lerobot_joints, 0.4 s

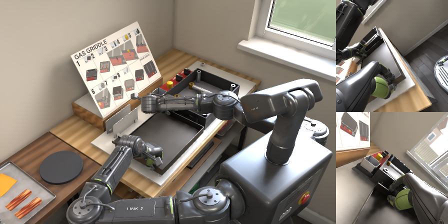R joints 84 -7 -99 37 44 -107 114, 633 -118 950, 8 -30 -95, 27 -91 31, 0, tips 15 41 123, 24 54 124, 5 54 123, -10 42 57, -22 41 52. L joints 80 56 -87 115 93 -52 -19, 417 128 944, 1 1 -100, -27 96 0, 0, tips 15 -41 122, 22 -53 124, 6 -54 123, -10 -41 57, -22 -41 51. Torso joints 430. Base. Camera -270 626 1929, 59 -49 -64, -62 -79 2
{"right_j1.pos": 83.9, "right_j2.pos": -7.4, "right_j3.pos": -98.6, "right_j4.pos": 36.5, "right_j5.pos": 43.7, "right_j6.pos": -106.5, "right_j7.pos": 114.1, "right_grip.pos": 0, "right_thumb_x.pos": 15.3, "right_thumb_y.pos": 41.3, "right_thumb_z.pos": 122.7, "right_index_x.pos": 23.5, "right_index_y.pos": 53.8, "right_index_z.pos": 123.9, "right_middle_x.pos": 5.2, "right_middle_y.pos": 54.0, "right_middle_z.pos": 123.0, "right_ring_x.pos": -10.1, "right_ring_y.pos": 41.6, "right_ring_z.pos": 56.8, "right_little_x.pos": -21.6, "right_little_y.pos": 41.0, "right_little_z.pos": 51.5, "left_j1.pos": 80.3, "left_j2.pos": 55.8, "left_j3.pos": -87.3, "left_j4.pos": 115.2, "left_j5.pos": 93.2, "left_j6.pos": -52.0, "left_j7.pos": -19.1, "left_grip.pos": 0, "left_thumb_x.pos": 14.9, "left_thumb_y.pos": -41.2, "left_thumb_z.pos": 122.1, "left_index_x.pos": 21.7, "left_index_y.pos": -53.4, "left_index_z.pos": 124.2, "left_middle_x.pos": 6.1, "left_middle_y.pos": -53.7, "left_middle_z.pos": 123.0, "left_ring_x.pos": -9.5, "left_ring_y.pos": -41.0, "left_ring_z.pos": 56.6, "left_little_x.pos": -21.5, "left_little_y.pos": -41.2, "left_little_z.pos": 51.1, "t1.pos": 430.4, "forward.pos": 0.0, "left.pos": 0.0, "turn_left.pos": 0.0}

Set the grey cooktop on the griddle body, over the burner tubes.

{"right_j1.pos": 84.8, "right_j2.pos": -6.5, "right_j3.pos": -98.3, "right_j4.pos": 38.6, "right_j5.pos": 43.5, "right_j6.pos": -108.1, "right_j7.pos": 114.9, "right_grip.pos": 0, "right_thumb_x.pos": 19.3, "right_thumb_y.pos": 67.3, "right_thumb_z.pos": 109.4, "right_index_x.pos": 20.7, "right_index_y.pos": 41.1, "right_index_z.pos": 118.0, "right_middle_x.pos": 5.2, "right_middle_y.pos": 44.0, "right_middle_z.pos": 118.0, "right_ring_x.pos": -10.3, "right_ring_y.pos": 42.7, "right_ring_z.pos": 55.7, "right_little_x.pos": -21.1, "right_little_y.pos": 40.5, "right_little_z.pos": 52.0, "left_j1.pos": 81.1, "left_j2.pos": 56.1, "left_j3.pos": -86.7, "left_j4.pos": 115.8, "left_j5.pos": 93.9, "left_j6.pos": -52.8, "left_j7.pos": -18.7, "left_grip.pos": 0, "left_thumb_x.pos": 18.8, "left_thumb_y.pos": -68.3, "left_thumb_z.pos": 109.1, "left_index_x.pos": 19.7, "left_index_y.pos": -37.7, "left_index_z.pos": 117.4, "left_middle_x.pos": 5.2, "left_middle_y.pos": -43.9, "left_middle_z.pos": 117.9, "left_ring_x.pos": -10.5, "left_ring_y.pos": -43.0, "left_ring_z.pos": 55.8, "left_little_x.pos": -21.5, "left_little_y.pos": -42.1, "left_little_z.pos": 51.2, "t1.pos": 430.8, "forward.pos": 0.1, "left.pos": -0.2, "turn_left.pos": -0.1}
